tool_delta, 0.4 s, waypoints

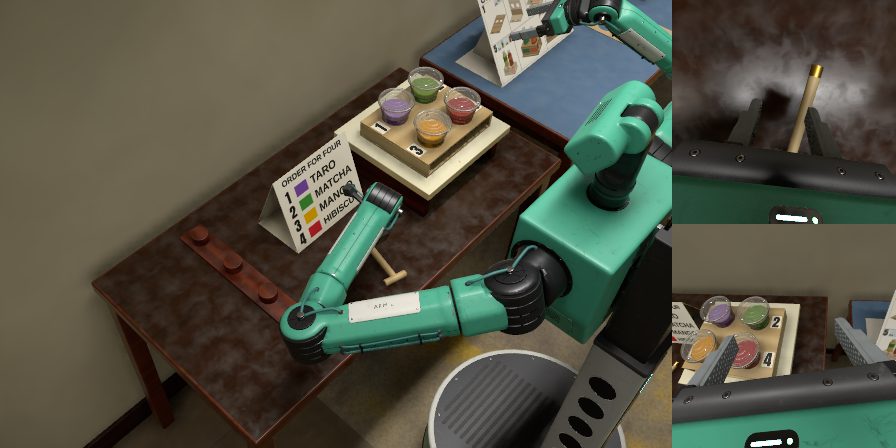R 478 1110 1591, -74 53 41, 48 0 88, 110. L 74 1444 1149, -16 97 21, 81 1 58, 50. Base. Camera 1526, 0 77 64, 100 0 0

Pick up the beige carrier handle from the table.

R499501500 L499535500498501506500 B500500500
